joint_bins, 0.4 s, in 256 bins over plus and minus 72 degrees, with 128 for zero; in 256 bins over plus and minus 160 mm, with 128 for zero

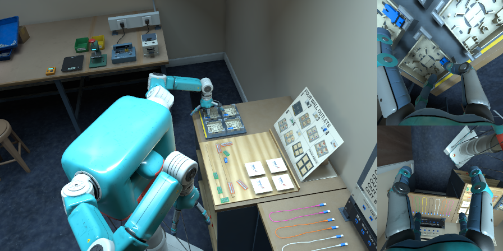R joints 96 53 -49 103 113 -114 -11, 382 -172 1314, 0 0 -100, 0 100 0, 126, tips 0 -73 123, 72 0 123, 0 72 123, -72 0 123. L joints -50 50 34 88 -110 72 -93, 21 704 868, 1 0 -100, 60 -80 0, 23, tips 0 19 123, 97 0 108, 0 -18 123, -98 0 107. Torso joints 568. Base. Camera 682 -598 2170, -38 62 -69, 88 47 -7

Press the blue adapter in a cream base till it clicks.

129 127 128 127 128 128 128 255 128 128 128 128 128 128 128 128 128 128 128 128 131 128 125 123 127 126 126 47 128 128 128 128 128 128 128 128 128 128 128 128 128 128 128 128
